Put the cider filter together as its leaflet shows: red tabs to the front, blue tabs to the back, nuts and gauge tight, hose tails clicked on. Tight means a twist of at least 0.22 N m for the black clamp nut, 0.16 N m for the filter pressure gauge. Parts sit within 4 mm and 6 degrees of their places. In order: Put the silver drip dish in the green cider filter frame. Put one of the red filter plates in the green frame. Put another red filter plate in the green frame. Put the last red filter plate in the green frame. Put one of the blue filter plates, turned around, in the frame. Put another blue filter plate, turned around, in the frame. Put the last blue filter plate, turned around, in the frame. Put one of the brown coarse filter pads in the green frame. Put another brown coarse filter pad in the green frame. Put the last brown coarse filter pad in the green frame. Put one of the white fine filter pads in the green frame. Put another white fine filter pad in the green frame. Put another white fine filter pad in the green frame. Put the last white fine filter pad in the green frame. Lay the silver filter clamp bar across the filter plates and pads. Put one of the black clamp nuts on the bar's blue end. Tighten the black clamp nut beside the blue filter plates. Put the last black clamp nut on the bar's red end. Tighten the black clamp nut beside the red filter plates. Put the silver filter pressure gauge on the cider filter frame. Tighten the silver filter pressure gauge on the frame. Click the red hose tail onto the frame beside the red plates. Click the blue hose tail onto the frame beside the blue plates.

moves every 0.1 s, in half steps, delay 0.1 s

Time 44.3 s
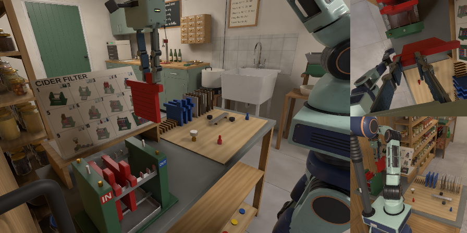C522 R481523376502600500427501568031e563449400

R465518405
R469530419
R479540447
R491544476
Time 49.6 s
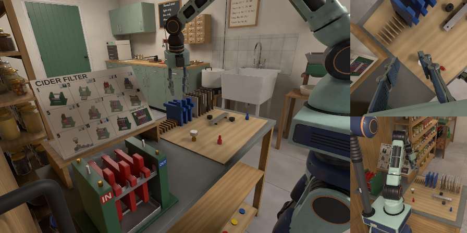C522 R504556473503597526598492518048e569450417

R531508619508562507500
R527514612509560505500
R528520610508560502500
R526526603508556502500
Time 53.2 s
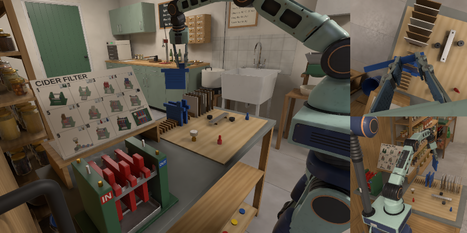C522 R506527518502594534600499497031e569458432

R479458376500446500500
R483474369497452501500
R486484365496456501500
R487488364496456499500
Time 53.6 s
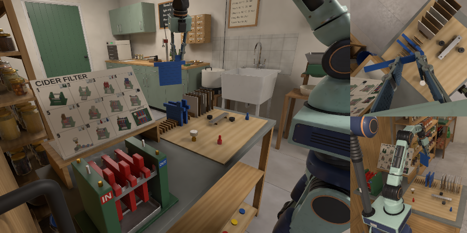C522 R502519491488594532593499536031e582441416

R486488365498456499500
R486488365498456499500
R487488364498456499500
R487488364498456499500
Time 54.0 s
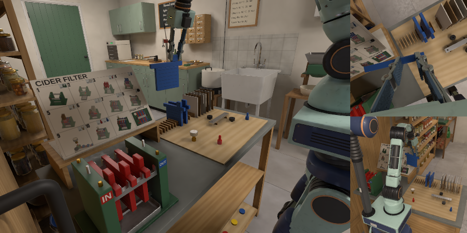C522 R499516462479594526576499565031e592433404

R487488364498456499500
R486488365498456499500
R484488365498456499500
R486488367498458499500
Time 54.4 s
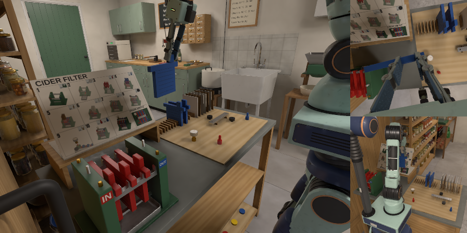C522 R496514432472594518550499586031e599430396

R487488368496458499500
R487486364496456501500
R487488368497456501500
R484490367499456502500
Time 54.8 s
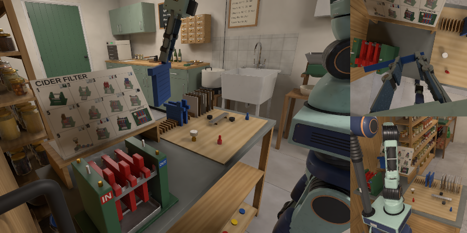C522 R493511403468594507520500598031e602429391

R474494370498454499500
R464498377498452499500
R447508391497448501500
R433516407497448501500e416532526
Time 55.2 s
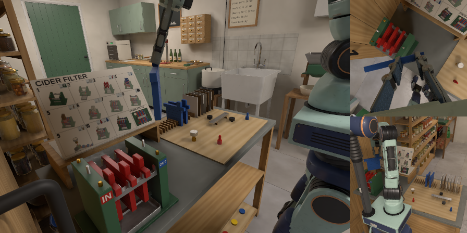C522 R486511375468595495484500599031e592431392

R418526428497450501500
R409532448497452501500
R406536466497456501500
R405538482497460503500
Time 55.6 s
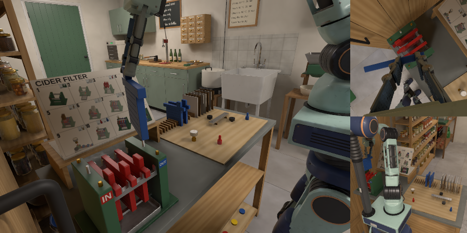C522 R469516360473595483448501586031e569444397

R408544494497466503500
R420546502497472503500
R449548503499482502500
R474548502499492502500
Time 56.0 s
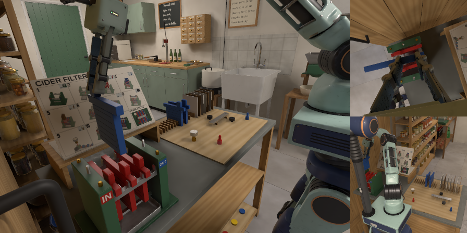C522 R450526359478594475429502570031e550461398

R491528501
hold
R502498501500500500500
R502498501
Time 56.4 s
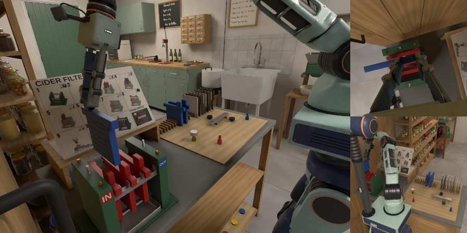C522 R448532359478594475428501569031e549462398

R502502501
R499518502502498501500
R499538502
R500554500
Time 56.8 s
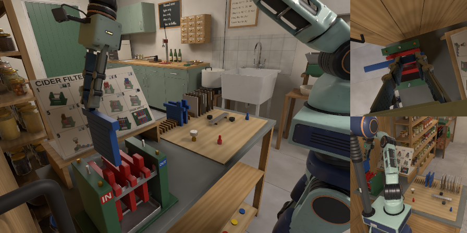C522 R448534359477594476427500568031e549463398

R500560500
R500554500
R500546500
R502546501
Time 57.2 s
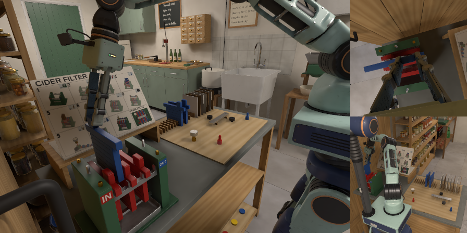C522 R448547359477594476427500568031e547466400

R502548501
R500566500
R500582500
R500576500
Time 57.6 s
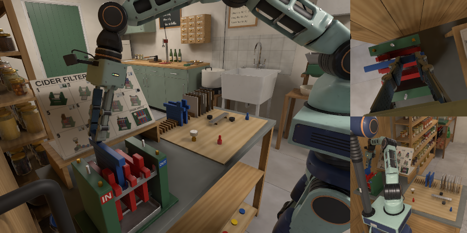C522 R448560359478594476427500568031e544470400

R502556501
R502540501
R500530500
R500518500
